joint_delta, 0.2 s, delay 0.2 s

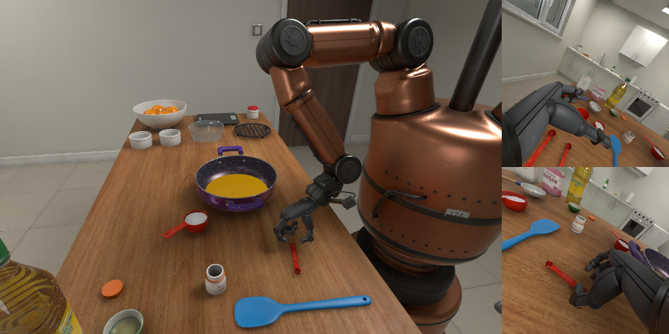R joints 34 72 8 127 13 -77 7, 398 -241 26, 33 18 -93, 59 -80 6, 18, tips 14 18 91, 14 60 92, 5 37 62, -8 34 55. L joints 22 68 4 86 93 57 -81, 575 72 209, -5 -98 -18, -100 5 0, 81, tips 13 10 103, 18 -89 104, 3 -89 105, -11 -90 102. Torso joints 208. Camera 853 -67 501, -73 -48 -49, -56 83 2

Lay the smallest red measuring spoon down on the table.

R476358538612569522490501t500500501i500500500m500500500r500500500
